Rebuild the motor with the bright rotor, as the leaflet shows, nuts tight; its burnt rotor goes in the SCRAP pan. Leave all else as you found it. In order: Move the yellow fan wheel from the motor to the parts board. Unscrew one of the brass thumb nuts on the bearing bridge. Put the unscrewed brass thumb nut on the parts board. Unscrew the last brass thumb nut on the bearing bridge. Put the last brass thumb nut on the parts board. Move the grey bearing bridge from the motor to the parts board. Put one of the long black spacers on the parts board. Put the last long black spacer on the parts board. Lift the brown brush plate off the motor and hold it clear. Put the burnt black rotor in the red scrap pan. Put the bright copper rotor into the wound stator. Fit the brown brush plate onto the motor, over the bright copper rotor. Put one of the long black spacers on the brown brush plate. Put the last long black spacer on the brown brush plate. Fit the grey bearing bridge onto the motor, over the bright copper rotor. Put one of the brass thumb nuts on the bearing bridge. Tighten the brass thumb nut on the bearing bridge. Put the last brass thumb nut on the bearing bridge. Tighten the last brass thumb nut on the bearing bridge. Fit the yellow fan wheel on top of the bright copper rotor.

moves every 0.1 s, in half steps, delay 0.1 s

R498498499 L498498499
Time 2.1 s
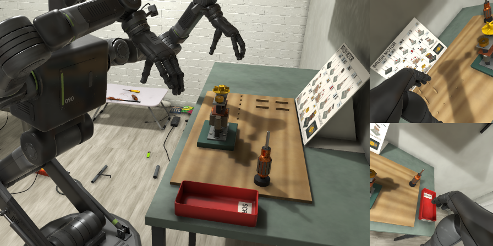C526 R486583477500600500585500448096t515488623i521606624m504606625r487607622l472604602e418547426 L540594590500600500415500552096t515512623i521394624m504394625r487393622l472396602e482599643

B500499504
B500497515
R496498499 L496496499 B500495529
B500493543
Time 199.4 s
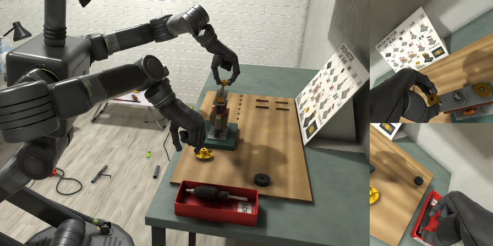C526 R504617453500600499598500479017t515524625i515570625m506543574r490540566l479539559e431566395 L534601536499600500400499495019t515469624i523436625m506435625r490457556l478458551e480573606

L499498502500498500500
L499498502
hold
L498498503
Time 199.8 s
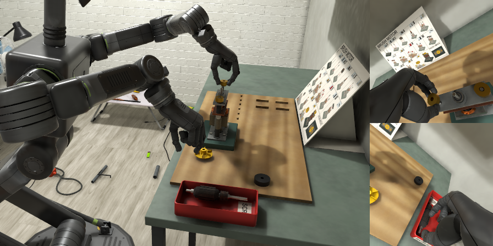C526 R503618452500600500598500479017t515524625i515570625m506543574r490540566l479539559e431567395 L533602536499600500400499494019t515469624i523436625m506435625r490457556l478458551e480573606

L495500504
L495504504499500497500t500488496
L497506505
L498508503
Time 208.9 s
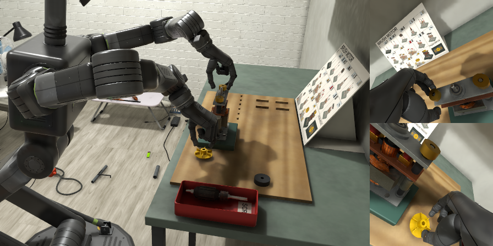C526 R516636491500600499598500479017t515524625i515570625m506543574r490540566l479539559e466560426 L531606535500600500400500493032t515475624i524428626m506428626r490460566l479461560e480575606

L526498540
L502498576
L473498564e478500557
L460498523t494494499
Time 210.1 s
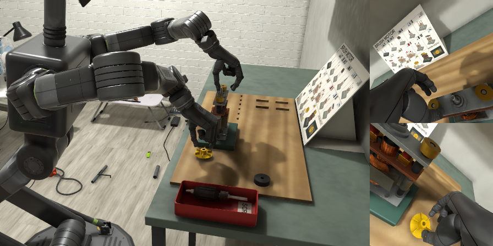C526 R516636491500600500598500479017t515524625i515570625m506543574r490540566l479539559e467561426 L536606538500600500400500494035t520481625i524431625m507431625r490460566l479461560e480577608

L468498461t499498499e509494477
L495496426e524494436
L522498435e520494441
L537498477
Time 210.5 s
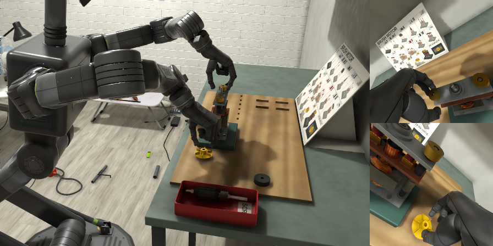C526 R517636492500600499598500479017t515524625i515570625m506543574r490540566l479539559e467561426 L531606535500600500400500493032t515475624i524428626m506428626r490460566l479461560e480575606

L527496538
L502498576
L473498564
L457500524t494494499
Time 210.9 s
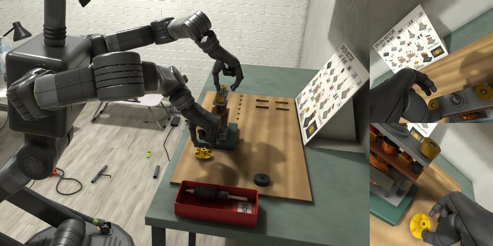C526 R516636491500600500598500479017t515524625i515570625m506543574r490540566l479539559e467561426 L535606538500600500400500494035t520481625i524431625m507431625r490460566l479461560e480576608

L468500461t499498500
L496498425e522488440
L522498435
L536498479
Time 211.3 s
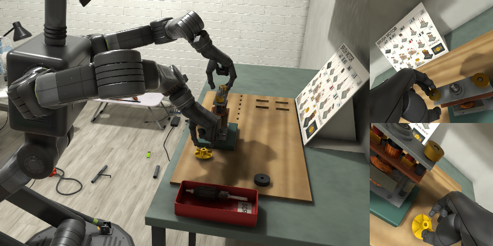C526 R517636492500600499598500479017t515524625i515570625m506543574r490540566l479539559e467561426 L531606535500600500400500493032t515476624i524428626m506428626r490460566l479461560e480576606

L527496538
L502498576
L472498563
L457498524t494494499
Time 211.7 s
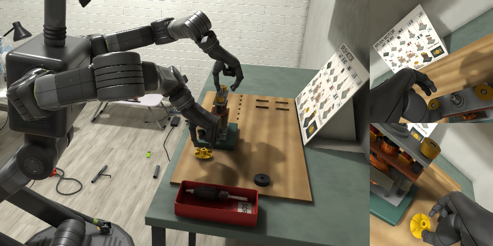C526 R516636491500600500598500479017t515524625i515570625m506543574r490540566l479539559e467561426 L536606538500600500400500494035t520481625i524431625m507431625r490460566l479461560e480576608

L469498460e507492478
L496498425t500499500e520486441
L522498435
L537498477m500502500
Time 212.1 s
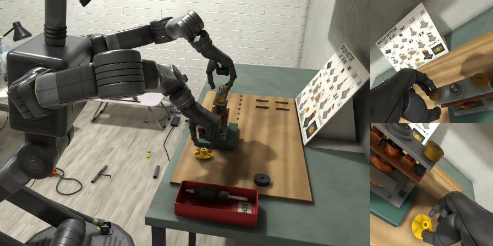C526 R517636492500600499598500479017t515524625i515570625m506543574r490540566l479539559e467561426 L532606533500600500400500493032t515475624i524430626m506428626r490460566l479461560e481575604

L527496538
L504498575
L497498565
L500500539
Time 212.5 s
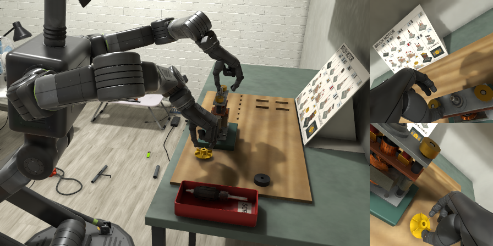C526 R516636491500600500598500479017t515524625i515570625m506543574r490540566l479539559e467561426 L536606537500600500400500494034t525480625i524431625m506431625r490460566l479461560e480576608

Lt494495499
Lt499499500
hold
hold
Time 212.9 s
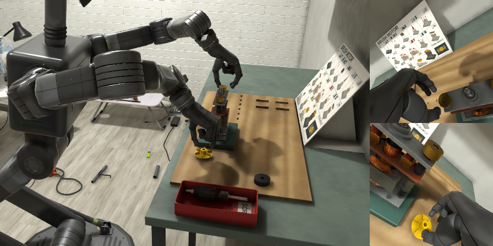C526 R517636492500600499598500479017t515524625i515570625m506543574r490540566l479539559e467561426 L536606542500600500400500494030t514475624i524431625m506431625r490460566l479461560e479577611

L496496499
R497498498 L497498498
R497498498
L498498499
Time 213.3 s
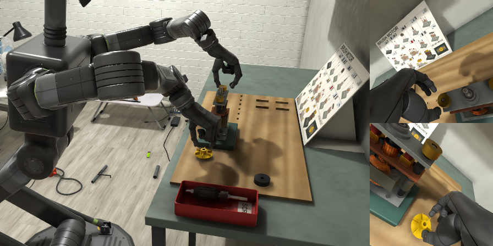C526 R516636491500600499598500479017t515524625i515570625m506543574r490540566l479539559e467561426 L536606542500600500400500494030t515476625i524431625m506431625r490460566l479461560e479577611

hold
hold
L489498480500502500500
L480500462500496500500
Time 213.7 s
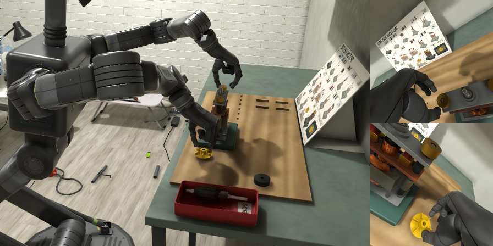C526 R516636491500600499598500479017t515524625i515570625m506543574r490540566l479539559e467561426 L536606541500600500400500494030t515476625i524431625m506431625r490460566l479461560e479577610

L483502469500458500500e515482450
L492500487500424500500e516466431
L497496498501440498500e510472446
L497496501501476498500
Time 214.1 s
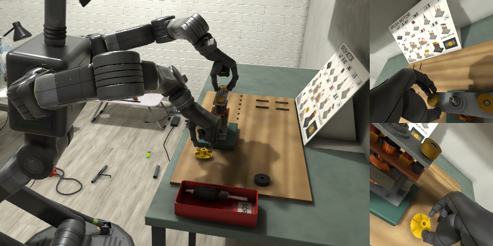C526 R516636491500600499598500479017t515524625i515570625m506543574r490540566l479539559e467561426 L533607536500600500409500459030t515476625i524431625m506431625r490460566l479461560e482572599

hold
L498498503500500500500t500496500i500503500m500503500
Lt500494500i500505500m500505500
Lt500494500i500505500m500505500
